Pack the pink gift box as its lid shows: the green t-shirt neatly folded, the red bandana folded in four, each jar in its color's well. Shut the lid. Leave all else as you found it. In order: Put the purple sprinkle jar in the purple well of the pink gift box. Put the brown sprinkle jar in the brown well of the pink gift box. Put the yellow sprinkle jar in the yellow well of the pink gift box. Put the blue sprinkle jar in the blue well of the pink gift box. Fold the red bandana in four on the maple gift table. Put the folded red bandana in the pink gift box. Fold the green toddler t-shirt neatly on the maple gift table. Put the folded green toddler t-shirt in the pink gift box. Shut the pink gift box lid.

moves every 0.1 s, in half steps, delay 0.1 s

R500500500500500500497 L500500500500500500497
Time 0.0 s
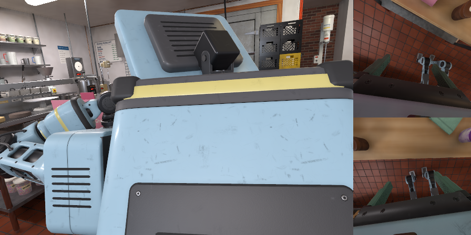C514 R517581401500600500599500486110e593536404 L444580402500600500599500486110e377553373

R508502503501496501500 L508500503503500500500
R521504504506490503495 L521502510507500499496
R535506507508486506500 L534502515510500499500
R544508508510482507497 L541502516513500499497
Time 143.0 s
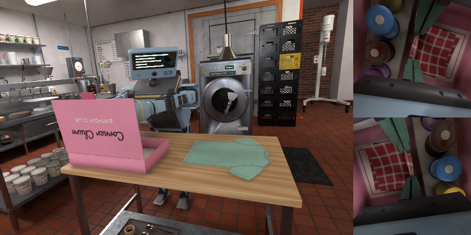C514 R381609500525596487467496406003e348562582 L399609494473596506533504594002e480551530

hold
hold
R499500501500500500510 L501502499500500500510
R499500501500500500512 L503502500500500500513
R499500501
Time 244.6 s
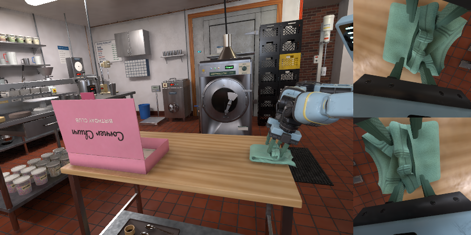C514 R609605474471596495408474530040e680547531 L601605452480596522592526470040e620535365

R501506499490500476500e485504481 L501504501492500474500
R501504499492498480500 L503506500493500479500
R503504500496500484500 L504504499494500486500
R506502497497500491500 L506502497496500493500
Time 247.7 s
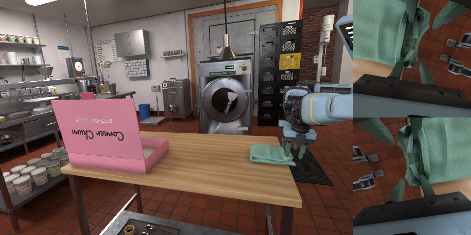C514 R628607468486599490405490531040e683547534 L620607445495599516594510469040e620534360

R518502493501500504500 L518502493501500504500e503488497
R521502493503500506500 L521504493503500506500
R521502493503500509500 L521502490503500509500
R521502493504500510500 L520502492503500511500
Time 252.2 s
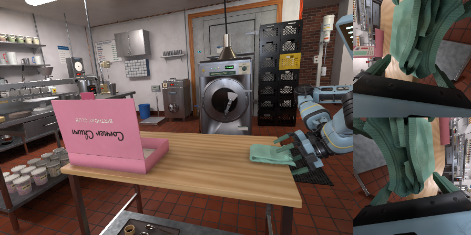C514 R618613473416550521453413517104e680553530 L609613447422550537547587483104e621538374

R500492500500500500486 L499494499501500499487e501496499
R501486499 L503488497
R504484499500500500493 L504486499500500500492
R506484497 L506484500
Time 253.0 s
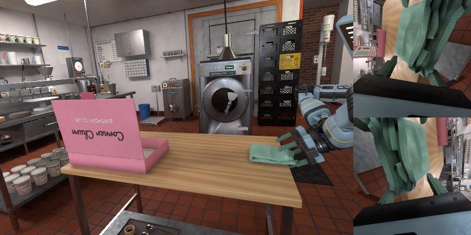C514 R620607473416550521453413517068e680550531 L610607446422550538547587483068e621534372

R501490499500500500494 L500490500500500500494
R500492500 L499492501
R497494503500500500494 L497494500500500500494
R494496503 L496496501
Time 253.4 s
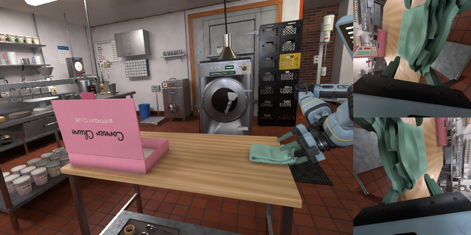C514 R620606473416550521453413517056e680549532 L610606446422550538547587483056e621533371

L496496501
R497498500
hold
L500500500
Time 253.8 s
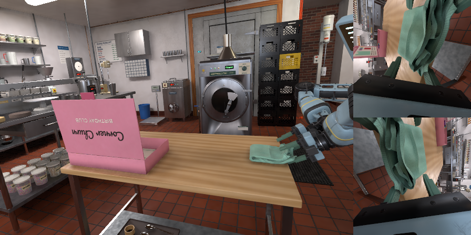C514 R619605473416550521453413517056e680549532 L610605447422550538547587483056e622532371

hold
R501500501500500500490 L500500500500500500490
R503504500e499498499 L500502500
R501506499500500500489e497498497 L501506499500500500489
R501508499e497500497 L503508500
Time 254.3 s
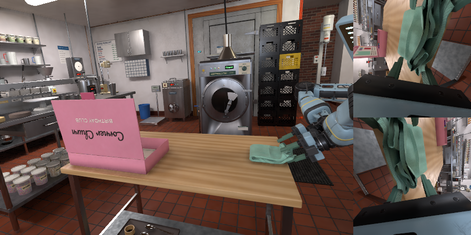C514 R619606473416550521453413517038e680548531 L610606446422550537547587483038e621533371

R503508500500500500492 L503508500500500500490
R504508499 L504508499500500500490
R506508497500500500490 L504508499500500500492
R506510497500500500490 L504510499
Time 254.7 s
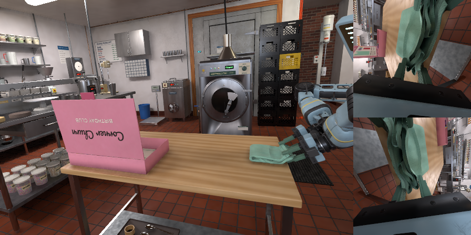C514 R620608473416550521453413517020e680549531 L611607446422550538547587483020e621534372

R504510499500500500492 L504510499500500500491
R504508499 L506508497e501500507
R504506499500500500494 L506508497500500500494
R504506499 L504506499
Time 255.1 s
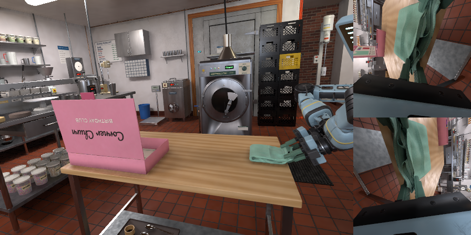C514 R621609472416550521453413517008e680551531 L612609446422550538547587483007e621535373

R503508497 L504508499
hold
hold
hold
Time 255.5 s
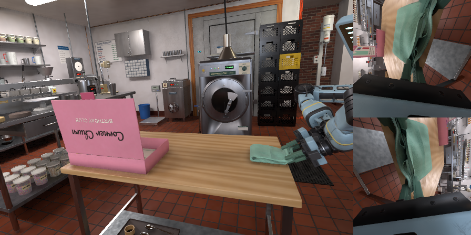C514 R622610472416550521453413517008e679552531 L612610446422550538547587483007e621536373

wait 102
R499492501500500497500 L497490500499500499500
R497480503499500496500 L496480501499500496500
R496472501497500494500 L494474503499500493500
R493468501497500491500 L494470503497500491500
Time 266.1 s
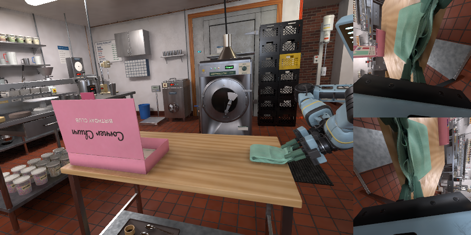C514 R621608472417551521451414518008e680549532 L612607446423552537549585482007e621533371

R493466501497500491500 L493466501497500491500
R491464503497500491500e510464507 L493464501497500491500e509464480
R490466504494500489500e511462509 L490464504496500490500
R489462506496500487500 L489464506496500487500e505478473
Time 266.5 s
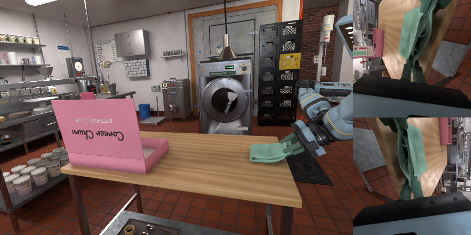C514 R619600473420557519446418519008e682542533 L610600446426557536554582481007e623525367

R486462506496500484500 L486464506493500484500e500490466
R483462505495500483500 L482462504493500482500e505484470
R483460505492500483500 L482460507495500483500e507478479
R483460505493500482500 L484460507495500483500e510474485
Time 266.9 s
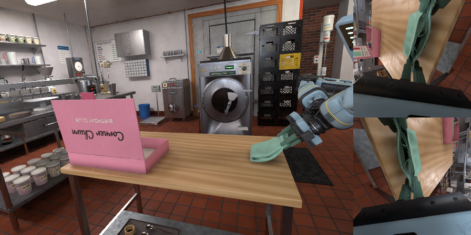C514 R616592474428567517437426523008e685535534 L606592448434567533563574477007e624522361

R482460507493500482500 L484460507493500482500
R483462505493500482500 L483460505493500482500e503492486
R482462507493500482500 L482462507495500483500e497504486
R482462507493498482500 L480464505493500482500e499502493
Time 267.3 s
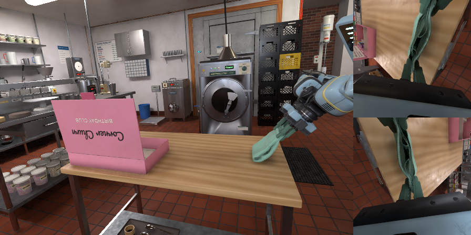C514 R612584476438577514427436526008e686529534 L603583449443577529572564474007e625520359

R483462505493498484500 L483462505493500482500e501496499
R486462506493500484500 L486462506495502483500e506488503
R487460504494500486500 L489460506496502484500
R489458503494500486500 L487458504496500484500
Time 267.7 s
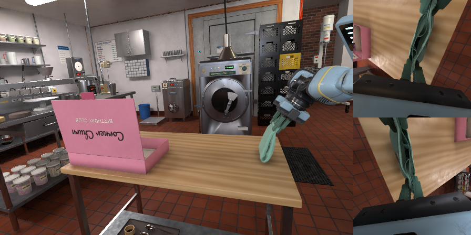C514 R609575477448585509420447529008e686526532 L599575450454585526580553471007e626518359

R489458503494500486500 L490458504496500487500
R487458504496500487500 L490458504496500487500
R491458503497500489500 L491458503496500490500
R496456501497500491500e499476484 L494458500497500491500
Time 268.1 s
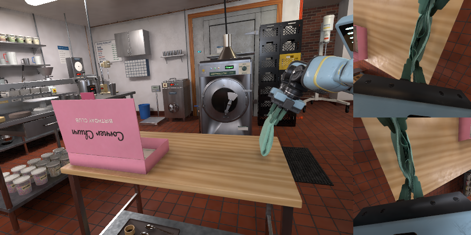C514 R606566478456590506415457530008e684523529 L597566451462590523585544470007e627516362

R499452501497500494500 L500454500497500494500
R503448500499500496500 L501448499497500494500e501496510
R504448499499500496500 L503446500
R504448499 L503450497500500497500
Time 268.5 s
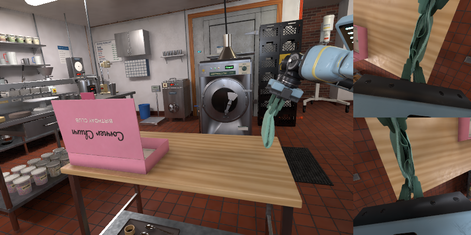C514 R606555478460592505413461531008e685518526 L596555451467592522587539469007e627514363

R504456499500500497500 L504456499499500499500e504494510
R504466499 L504466499499500499500e498504510
R501482499 L501482499e497506506
L500494500
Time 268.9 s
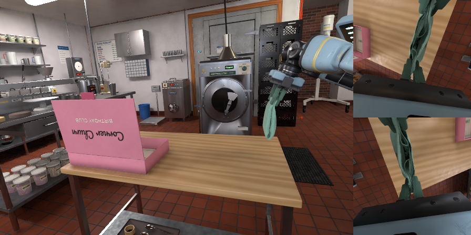C514 R607547477462592505413462531008e685514524 L597547451467592521587538468007e628514365

hold
hold
hold
hold
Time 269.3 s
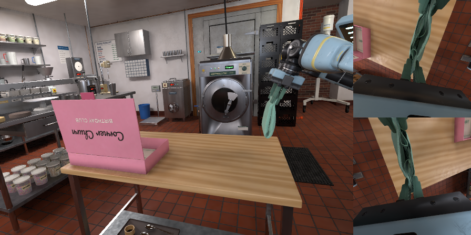C514 R607547477462592505413462531008e685515524 L597547451467592521587538468007e628514365

hold
hold
hold
B500498502
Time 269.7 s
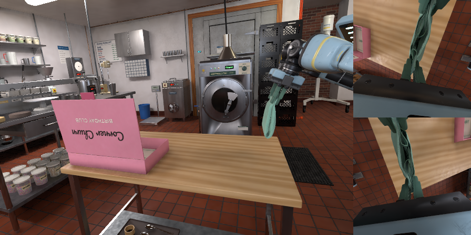C514 R607547477462592505413462531008e685515524 L597547451467592521587538468007e628514365

B500496504
B500494505
B500493506
B500492508
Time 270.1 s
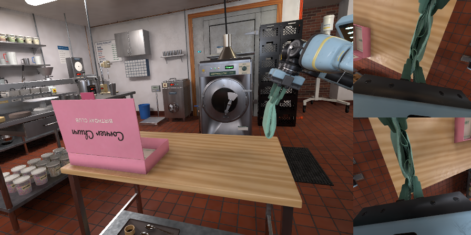C514 R607547477462592504412462530008e684515525 L597547451467592521587538469007e629514365

B500491509
B500489510
B500487512
B500486514
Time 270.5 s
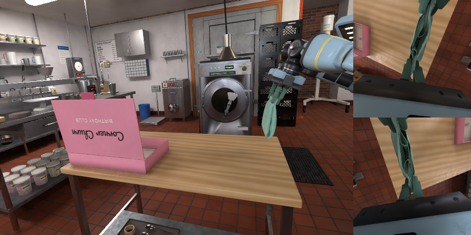C514 R606547477462592503412462528008e682515528 L598547451467592520588538472007e632514366

B500484515
B500483516
B501481517
B501480518
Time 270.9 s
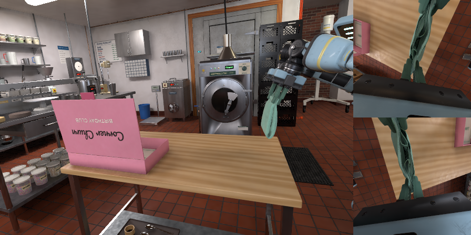C514 R606547478461592501410462523008e679515531 L598547451466592518589538476007e637514368

B500479520
B500478521
B501476522
B501475523
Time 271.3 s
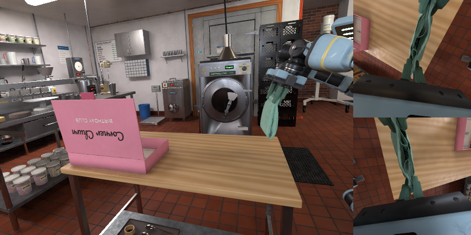C514 R605547478461592499409462518008e675515536 L599547451465592516591538481007e643514370

B501474525
B500472526
B500471527
B501470528
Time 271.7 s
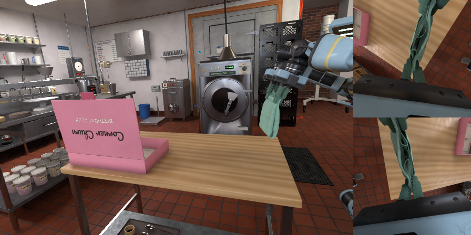C514 R604547478462592496408462511008e669515542 L600547451464592513592538488007e650514374

B501470529
B501468530
R500500500 B501467530
B501466531
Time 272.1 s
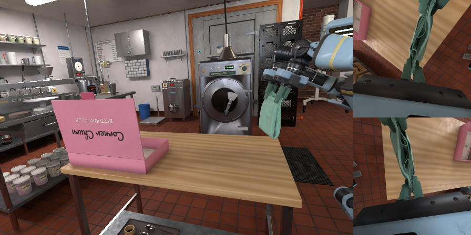C514 R602547478462592493407462503008e661515548 L601547450463592510592538497007e658514379

B501466532
B501465534
B501464534
B501463535
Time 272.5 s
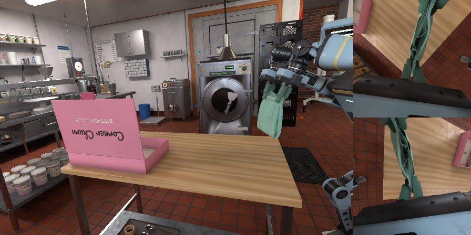C514 R601547479463592489408462492008e653515553 L603547451462592506592538507007e666514385

B501462535
B501461536
B502461536
B502461537
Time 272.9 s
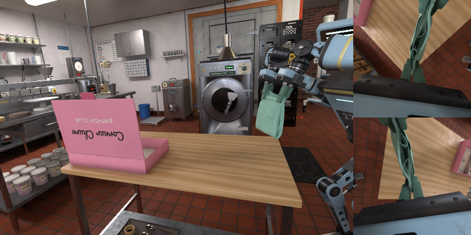C514 R599547479464592485409462484008e643515558 L604547451461592502591538516007e674514392

B501460538
B501460538
B502459538
B502459538
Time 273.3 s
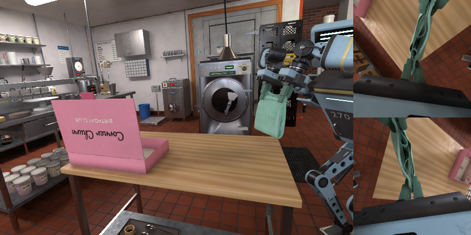C514 R598547478466592481411462474008e631515563 L605547452461592498589538526007e681514401

B501459538
B501459538
B501459539
B502459539
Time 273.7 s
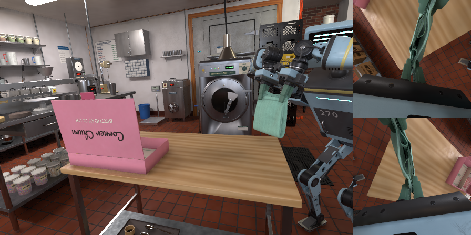C514 R596547478469592477415462464008e620515566 L607547452462592493585538536007e688514411

B502458539
B502458539
B501459539
B501459538
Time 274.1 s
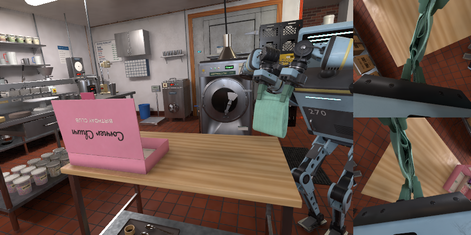C514 R594547478472592474420462454008e607515567 L608547453463592489580538546007e694514422

B501459538
B502460538
B502460538
B501460537
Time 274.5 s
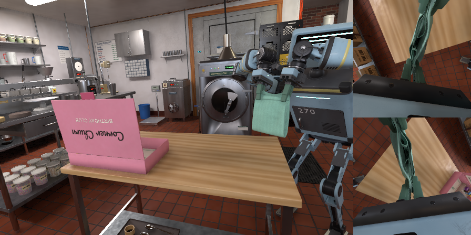C514 R592547477475592471426462445008e595515567 L609547454465592485575538555007e698514433

B501461537
B501461536
B501462536
B501462535
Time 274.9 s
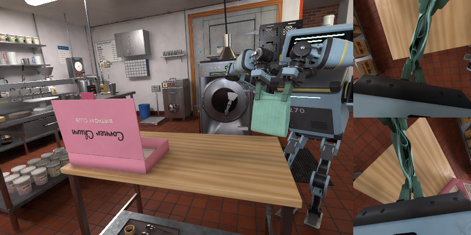C514 R591547476479592468433462436008e584515566 L610547455467592480567538564007e701514444

B502463535
B502464534
B501465533
B501465532
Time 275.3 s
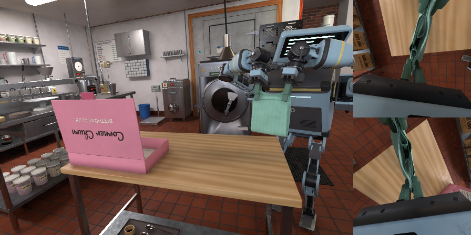C514 R590547474482592466439462430008e574515564 L611547456469592477561538569007e702514454

B501466532
B501467531
B501468530
B501469529
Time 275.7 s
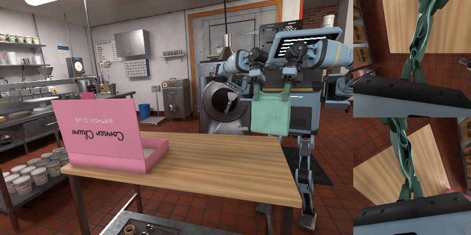C514 R589547473485592465446462425008e564515561 L611547457471592475554538575007e702514464

B500471528
B500472527
B501472526
B501473524
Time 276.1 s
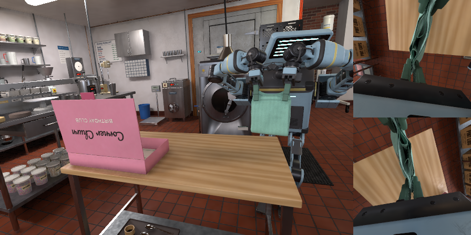C514 R588547472488592463453462420008e556515558 L612547458473592472548538579007e702514472

B501475523
B500476522
B500478521
B500479520
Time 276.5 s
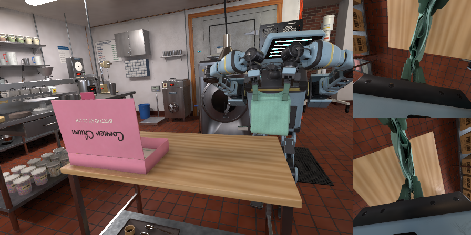C514 R587547472491592463459462417008e550515554 L612547459475592470542538583007e701514479

B501480519
B501481518
B500483516
B500484514
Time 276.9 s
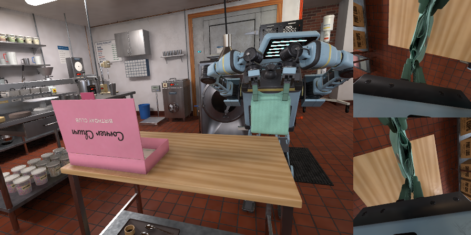C514 R587547471493592462463462415008e545515552 L612547459477592469538538585007e700514485

B500486513
B500487512
B500489511
B500491509
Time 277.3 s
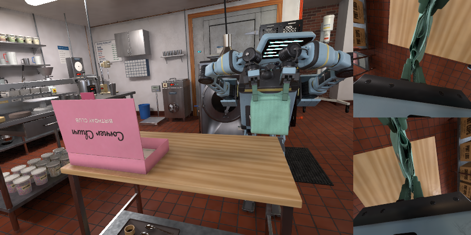C514 R586547470494592462467462414008e542515550 L612547460478592468534538586007e699514488

B500492508
B500493506
B500495505
B500496503
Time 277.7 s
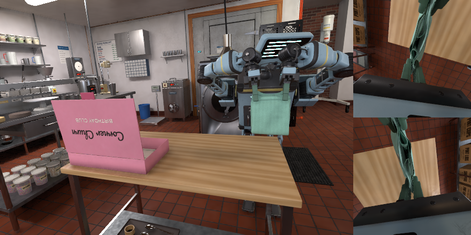C514 R586547470495592462468462413008e540515548 L613547460479592468532538587007e699514490

B500498502
hold
B500498500
B501496500
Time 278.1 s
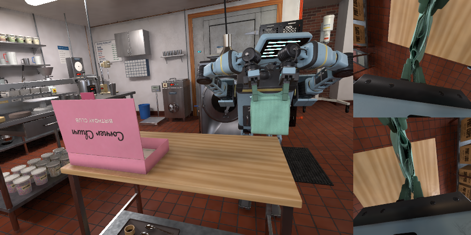C514 R586547470495592462469462413008e540515548 L613547460479592468532538587007e699514491

B501494500
B501491500
B502489500
B502487500
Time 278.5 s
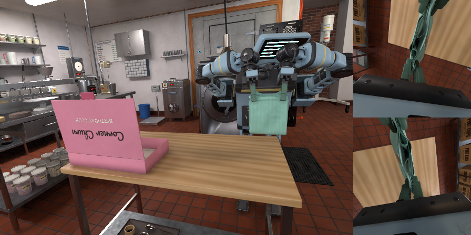C514 R584547471495592462469462413008e536515549 L610547461479592468532538587007e695514491

B502485500
B503482500
B503480500
B504478500
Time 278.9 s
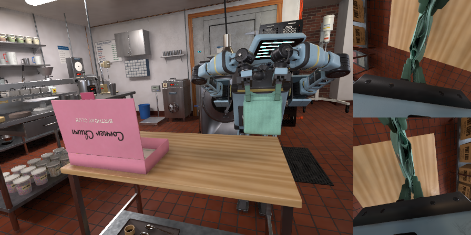C514 R577547472495592462469462413008e529515550 L603547462479592468532538587007e688514493

B504477500
B504475500
B504473500
B504471500
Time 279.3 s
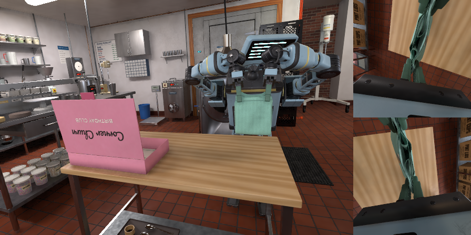C514 R565547474495592462469462413008e518515552 L591547465479592468532538587007e677514495

B505470500
B505468500
B505467500
B505466500
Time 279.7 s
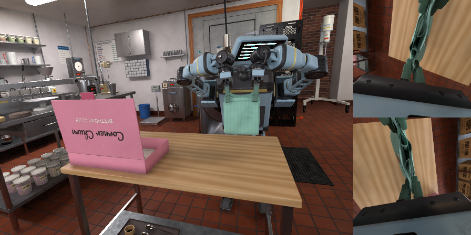C514 R553547476495592462469462413008e505515555 L579547467479592468532538587007e663514497

B506465500
B506463500
B506462500
B506462499
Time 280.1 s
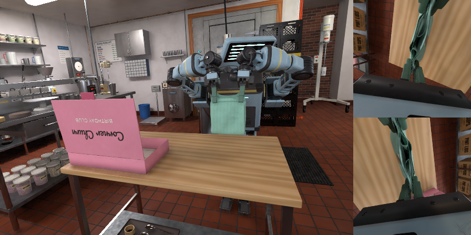C514 R537547479495592462469462413008e489515558 L564547470479592468532538587007e648514500

B506461499
B506460500
B506460500
B506460500
